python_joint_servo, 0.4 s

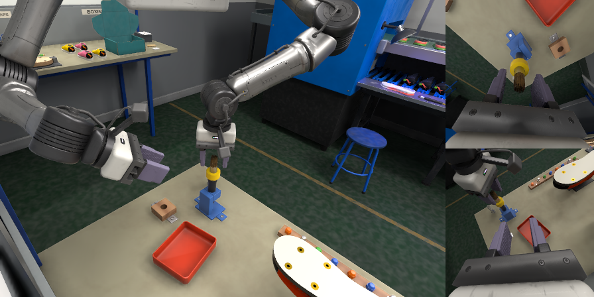R joints 10 35 -20 100 -93 71 -68, 444 -192 1093, 8 83 -56, 100 -9 0, 36. L joints 70 9 -118 97 64 -64 -109, 368 -19 1010, 0 0 -100, -47 -88 0, 47. Torso joints 624. Base. Camera 858 -296 1430, -71 43 -56, 47 88 8
right.servo_j([0.169, 0.614, -0.347, 1.751, -1.617, 1.246, -1.193])
right.gripper.move(0.036)
left.servo_j([1.216, 0.164, -2.053, 1.696, 1.110, -1.119, -1.908])
left.gripper.move(0.047)
torso.move(0.624)
base.move(0.000, 0.000, 0.000)

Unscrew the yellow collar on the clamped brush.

left.servo_j([1.204, 0.115, -2.143, 1.606, 1.116, -1.019, -2.324])
